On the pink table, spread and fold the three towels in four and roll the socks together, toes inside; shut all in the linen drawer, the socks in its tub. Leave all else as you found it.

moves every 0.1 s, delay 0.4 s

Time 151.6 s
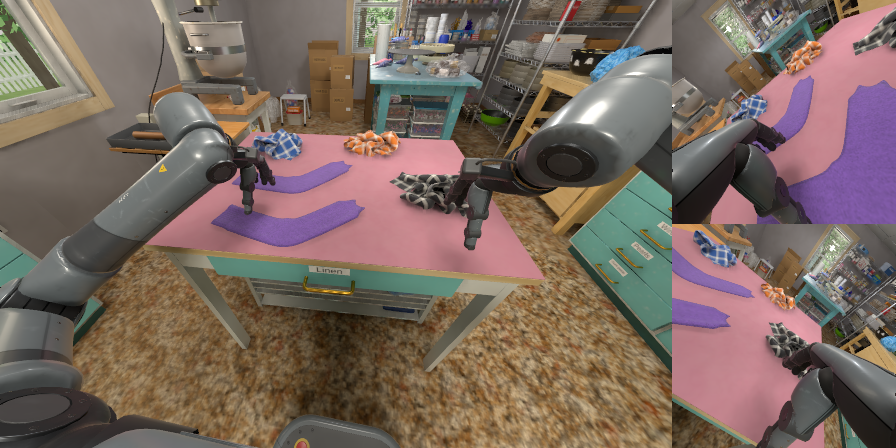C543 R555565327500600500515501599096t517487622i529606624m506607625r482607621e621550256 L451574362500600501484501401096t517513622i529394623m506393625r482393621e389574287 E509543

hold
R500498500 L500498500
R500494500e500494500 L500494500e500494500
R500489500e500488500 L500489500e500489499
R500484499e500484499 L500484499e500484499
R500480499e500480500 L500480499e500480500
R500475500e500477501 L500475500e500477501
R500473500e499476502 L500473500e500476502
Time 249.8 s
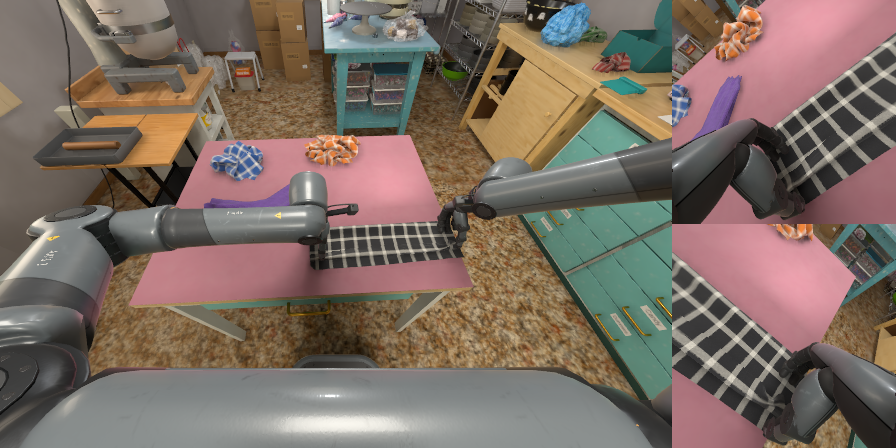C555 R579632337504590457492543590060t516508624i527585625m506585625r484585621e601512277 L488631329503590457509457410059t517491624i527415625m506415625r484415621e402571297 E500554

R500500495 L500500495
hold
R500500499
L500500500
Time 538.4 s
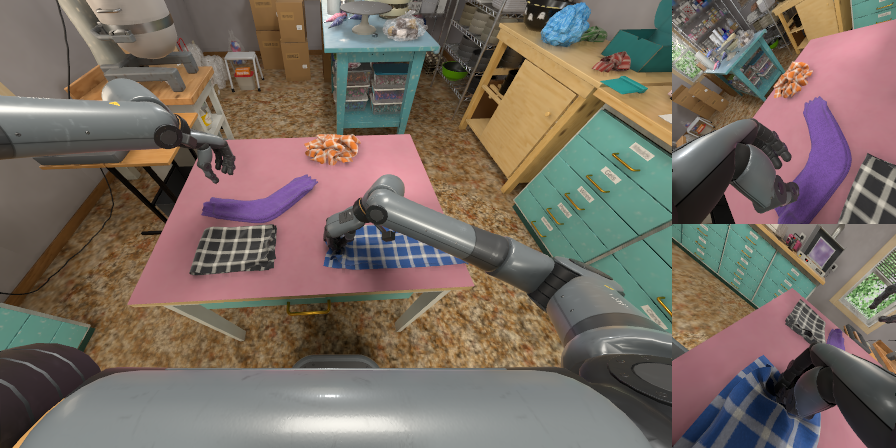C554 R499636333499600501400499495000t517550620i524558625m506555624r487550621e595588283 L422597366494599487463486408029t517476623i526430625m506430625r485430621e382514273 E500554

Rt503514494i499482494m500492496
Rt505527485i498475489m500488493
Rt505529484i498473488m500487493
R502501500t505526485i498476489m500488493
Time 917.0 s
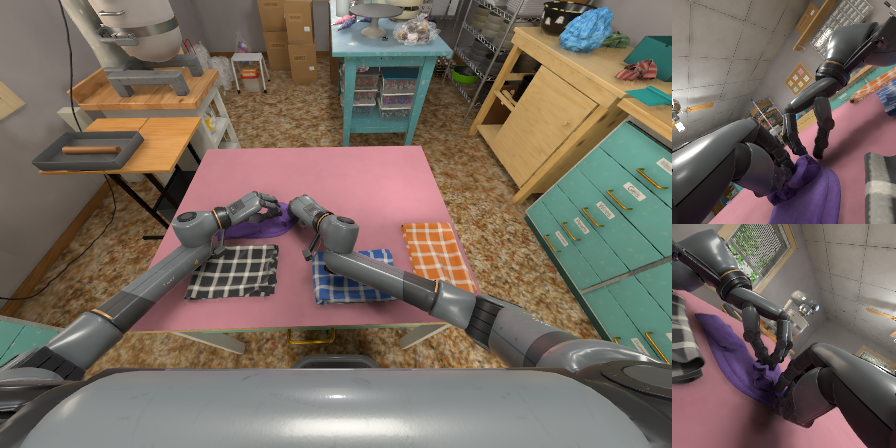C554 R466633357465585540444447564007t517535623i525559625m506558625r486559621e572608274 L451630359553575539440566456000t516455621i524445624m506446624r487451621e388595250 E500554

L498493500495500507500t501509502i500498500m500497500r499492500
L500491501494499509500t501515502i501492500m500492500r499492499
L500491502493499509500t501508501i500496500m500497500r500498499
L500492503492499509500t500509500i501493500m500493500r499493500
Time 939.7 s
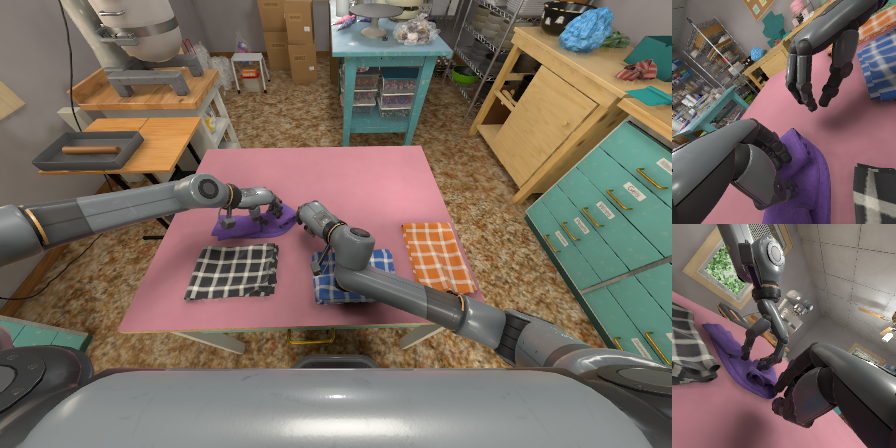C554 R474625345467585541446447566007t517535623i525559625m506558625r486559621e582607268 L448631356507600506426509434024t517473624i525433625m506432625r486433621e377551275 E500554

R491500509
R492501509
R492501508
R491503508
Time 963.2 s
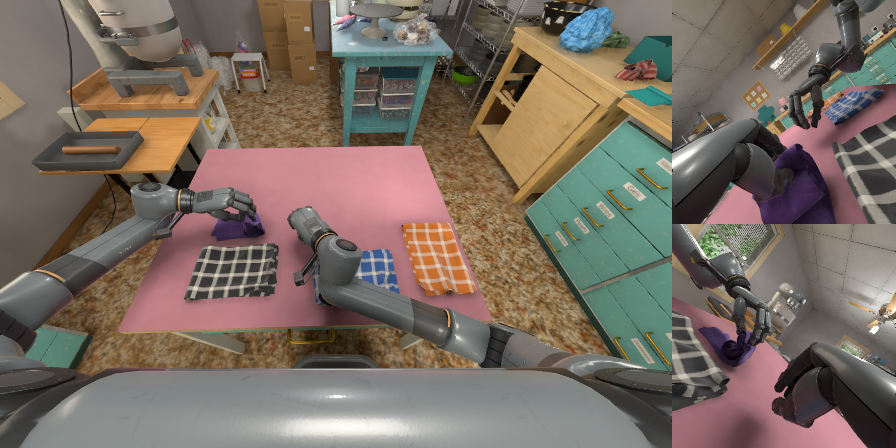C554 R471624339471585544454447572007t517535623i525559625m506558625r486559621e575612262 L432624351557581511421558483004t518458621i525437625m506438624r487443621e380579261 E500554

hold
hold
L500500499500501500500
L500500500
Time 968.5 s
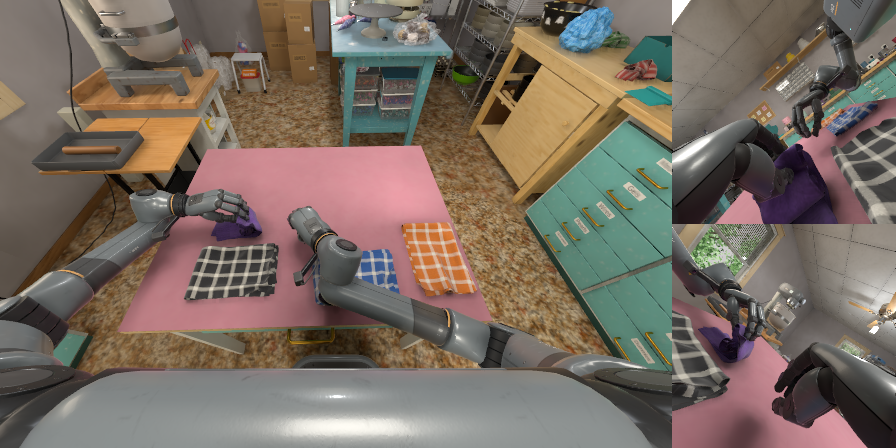C554 R471624339471585544454447572007t517535623i525559625m506558625r486559621e575612262 L428624350567574508427568490003t518457621i525437625m506438624r487443621e384582266 E500554

L491503500500504502500
L491504500500503502500
L492504500500503502500
L493505499500502503500
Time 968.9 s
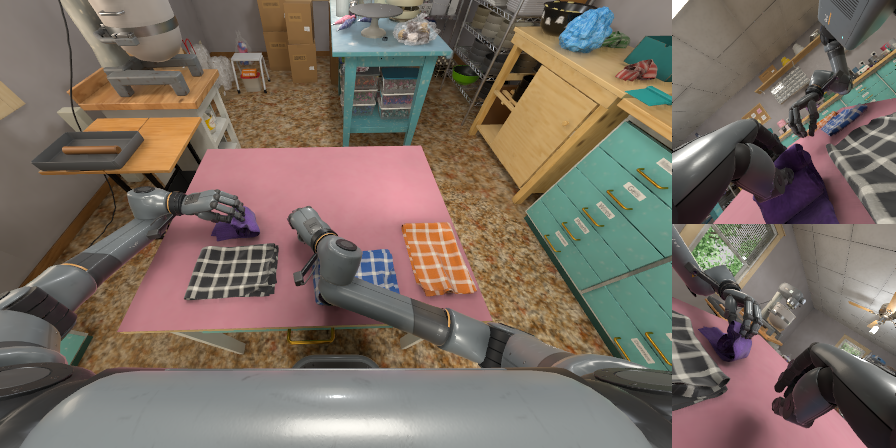C554 R471624339471585544454447572007t517535623i525559625m506558625r486559621e575612262 L425625350567574504426567495003t518457621i525437625m506438624r487443621e385582269 E500554

L495504499500502503500
L496503499
L497502500500501501500
hold
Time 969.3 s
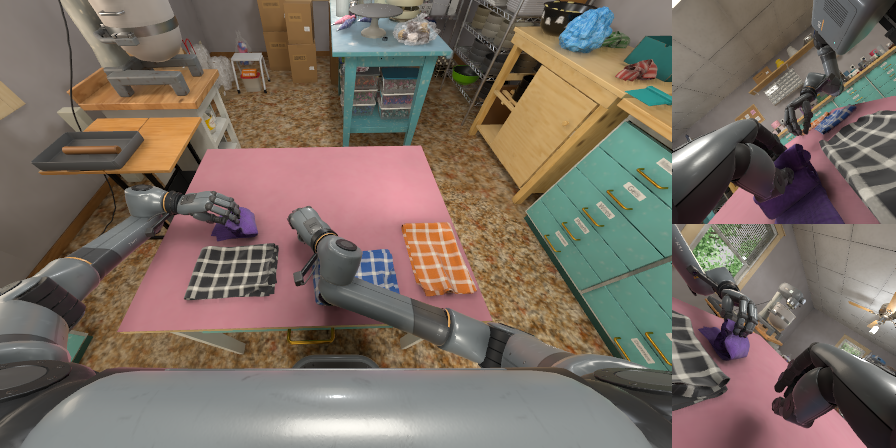C554 R471624339471585544454447572007t517535623i525559625m506558625r486559621e575612262 L421627350565576501424565498003t519457621i525437625m506438624r487443621e386581272 E500554

hold
L500500500
hold
hold
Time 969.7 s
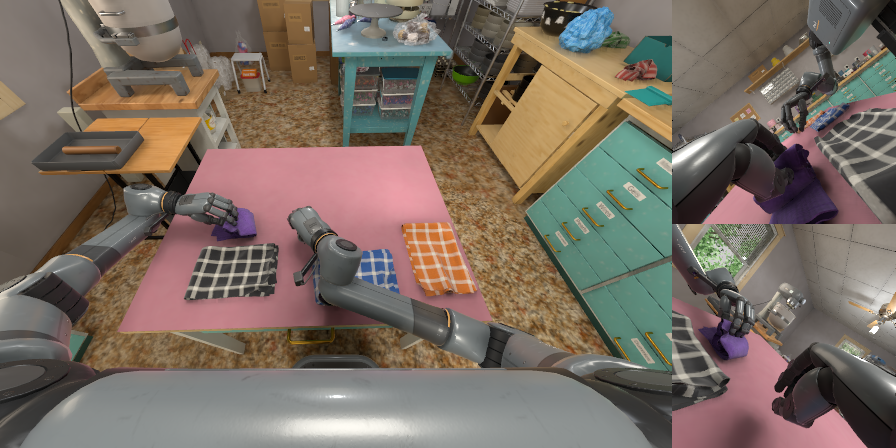C554 R471624339471585544454447572007t517535623i525559625m506558625r486559621e575612262 L419629349563578500422563499003t519457621i525437625m506438624r487443621e387581274 E500554

L500500500500499502500t502476489i498521492m500510496
L500499500500499504500t502477489i498520492
L499498499500499506500t501484493i499517494m500508497r500501500
L498498499500498508500t499499500i499508498m500503499r500497500
L497498499500498509500t498511502i500501499m500499500r499493500
L497497499499499510500t498511502r500495499
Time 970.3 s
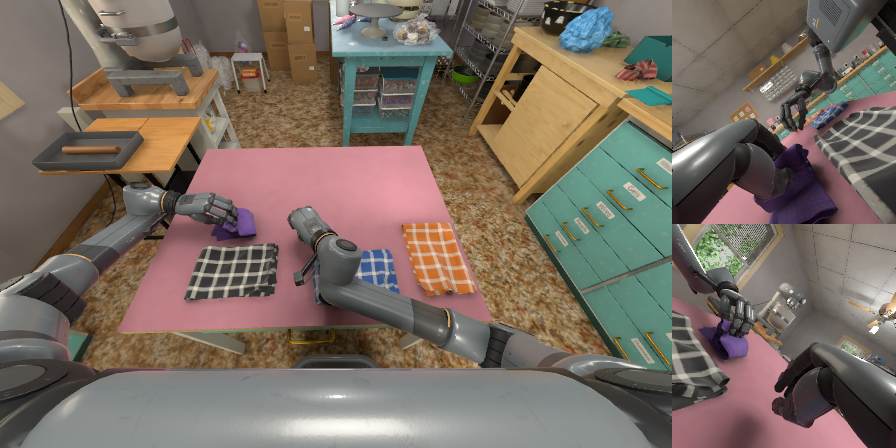C554 R471624339471585544454447572007t517535623i525559625m506558625r486559621e575612262 L419629349560580500420560499004t519457621i525437625m506438625r487443621e386580273 E500554

L497497500500499511500t499513501i500496500m500496500r499494500
L496497500500500511500t499508501i500497500m500498500r500498500
L495497499499500510500t500505500i500496500m500496500r500496500
L495498500500500510500t500501500m500498500
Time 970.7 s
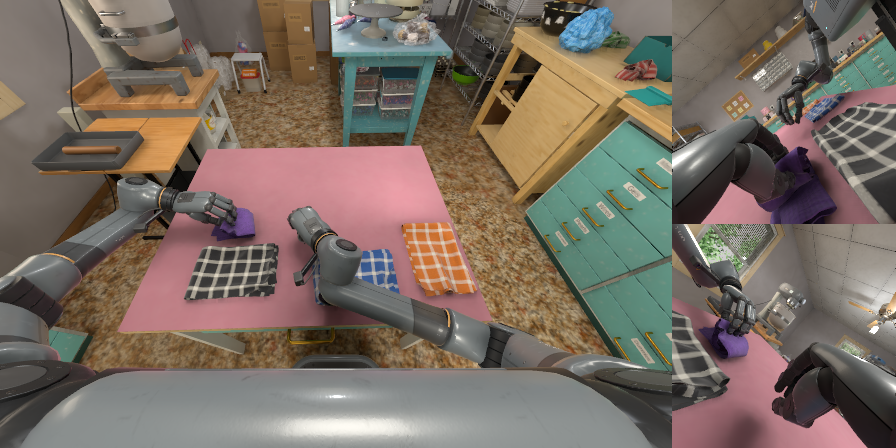C554 R471624339471585544454447572007t517535623i525559625m506558625r486559621e576612262 L417628349549587501413549496012t517467623i525438624m506437625r486438621e382575270 E500554

L494499500500500511500t500501500i500496500m500497500r500496500
L493498500499500511500
L493499500499500510500t500502500m500498500r500498500
L494500499500500509500i500498500m500498500r500498500
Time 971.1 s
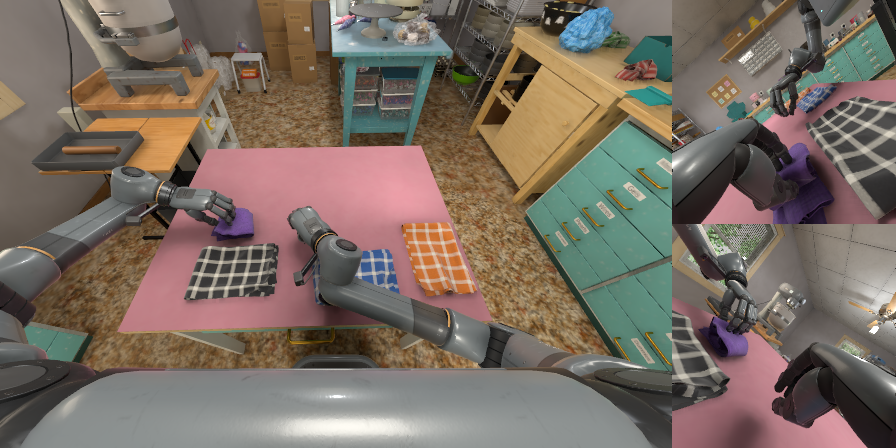C554 R471624339471585544454447572007t517535623i525559625m506558625r486559621e575612262 L415627349534594501406534496024t516474624i525434625m506433625r486433621e379570268 E500554

L493500499500500509500
L493500500499500509500t501502500m500498500r500498500
L493500500499501508500i500499500
L493500500500501506500t500501500
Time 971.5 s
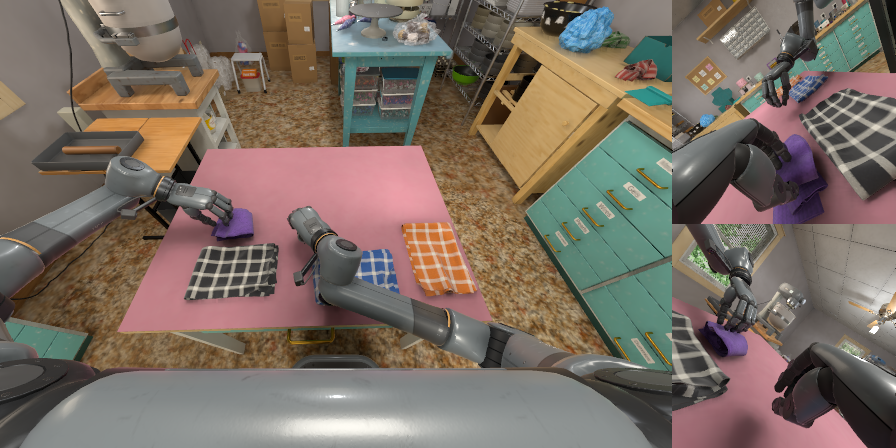C554 R471624339471585544454447572007t517535623i525559625m506558625r486559621e575612262 L411627349518598501402518496029t516476624i526431625m506431625r485430621e377565268 E500554

L493500500500500506500
L493500499500500505500
L492500499500500505500
L492501500500500504500
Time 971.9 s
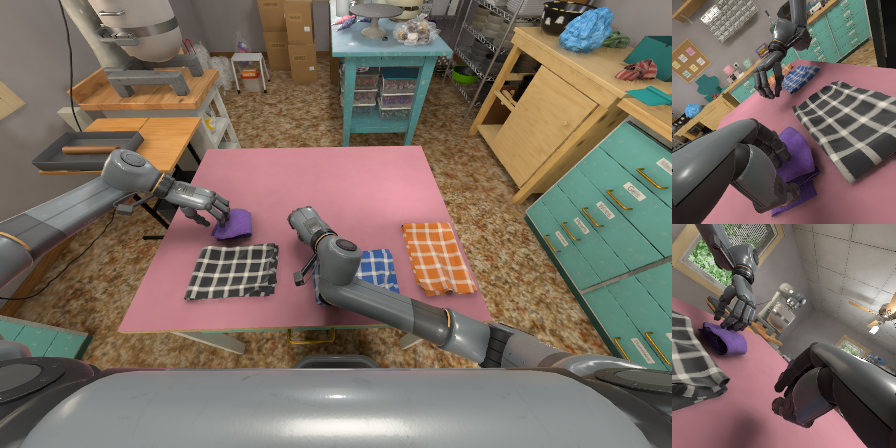C554 R471624339471585544454447572007t517535623i525559625m506558625r486559621e575612262 L408627349507600500400507496032t517477624i526429625m506429625r485429621e376562268 E500554

L493501500500500503500
L494500500499500503500
L496500500
L498500500500500501500
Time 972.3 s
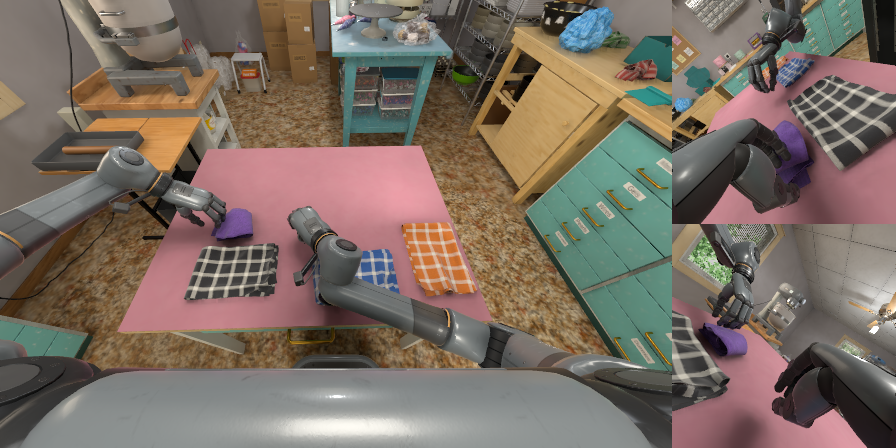C554 R471624339471585544454447572007t517535623i525559625m506558625r486559621e575612262 L404628349499600500400499496032t517477624i526429625m506429625r485428621e376560269 E500554

L499500500
hold
hold
L501497500500500501500
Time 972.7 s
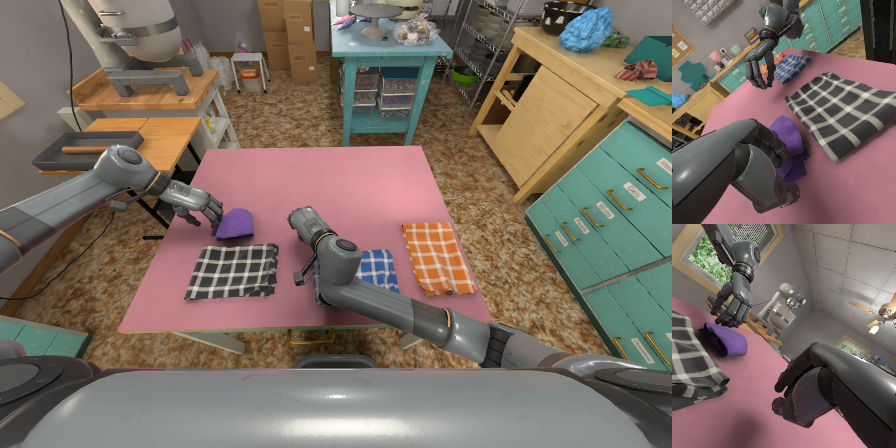C554 R471624339471585544454447572007t517535623i525559625m506558625r486559621e575612262 L402628349496600499400496496032t517477624i526429625m506429625r485428621e376559269 E500554

L503493501500500502500
L505489501500500504500
L506487501500500506500t500501500i500499500m500499500r500499500
L510486502500500507500
L513486503500500508500
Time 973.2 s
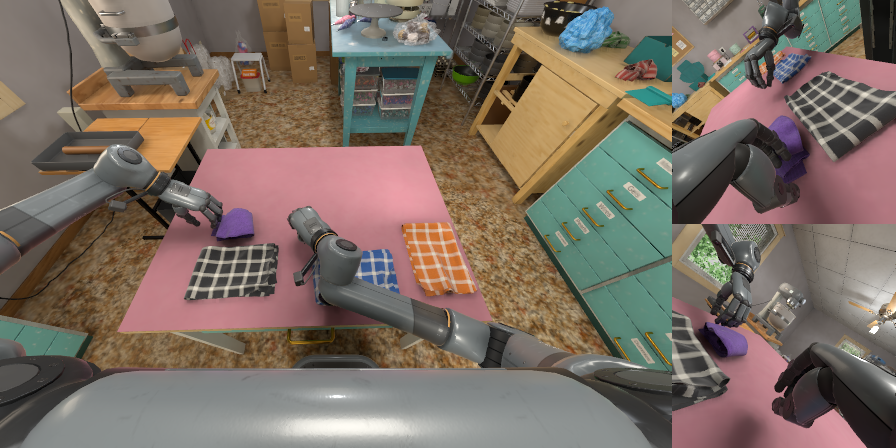C554 R471624339471585544454447572007t517535623i525559625m506558625r486559621e576612262 L402627349495600499400495496032t517477624i526429625m506429625r485428621e376558269 E500554

L516490502499500508500
L519494502499500508500
L520497502500500508500
L520497501500500507500t500501500
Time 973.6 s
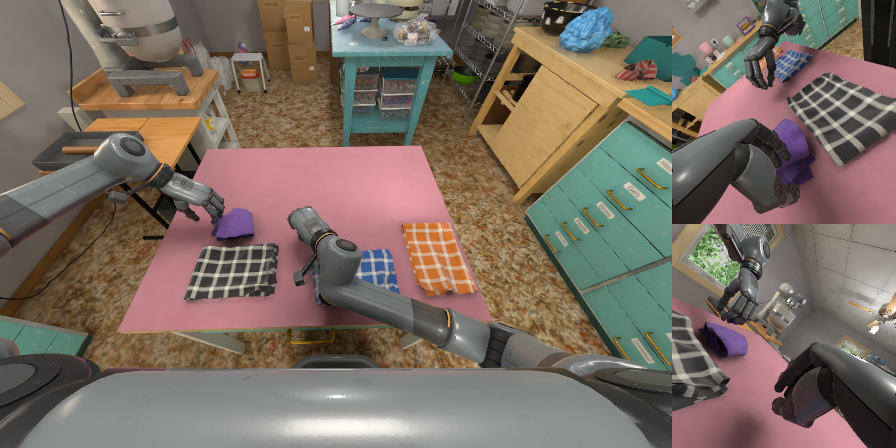C554 R471624339471585544454447572007t517535623i525559625m506558625r486559621e575612262 L405621350486599499401486496033t517478624i526428625m506428625r485428621e376554270 E500554

L520498501500500506500
L520499500499500506500
L520501500499500505500
L519503500500501504500
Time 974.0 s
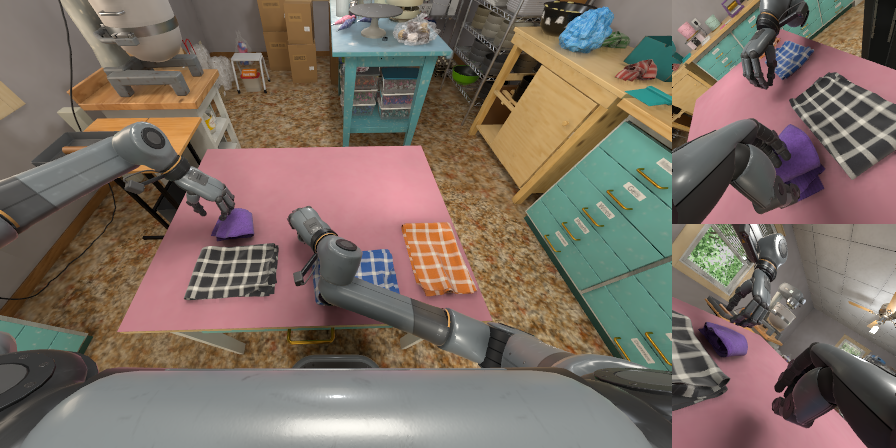C554 R471624339471585544454447572007t517535623i525559625m506558625r486559621e575612262 L413619350473596499404473496034t517478624i526428625m506428625r485428621e377552274 E500554

L515508499500501503500
L511512500500500503500
L506514500
L500514500
